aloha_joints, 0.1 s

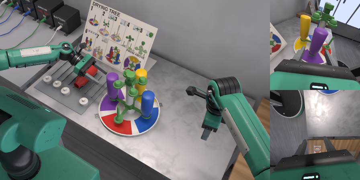R joints 137 57 -125 110 -66 89 125, 512 -331 331, -1 -1 -100, 99 17 -1, 60. L joints 67 58 -81 90 -31 52 -81, 620 213 149, 8 -93 -37, -99 -12 10, 70. Torso joints 584. Base. Camera -48 -359 1141, 54 31 -78, 54 -84 4
[1.174, 1.017, -1.415, 1.566, -0.538, 0.912, -1.414, 0.64, 2.395, 1.000, -2.185, 1.927, -1.152, 1.549, 2.189, 0.55, 0.584, 0.000, 0.000, 0.000]

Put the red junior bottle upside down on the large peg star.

[1.251, 1.054, -1.488, 1.604, -0.629, 0.861, -1.215, 0.55, 2.395, 1.000, -2.185, 1.927, -1.153, 1.549, 2.189, 0.55, 0.584, 0.000, 0.000, 0.000]
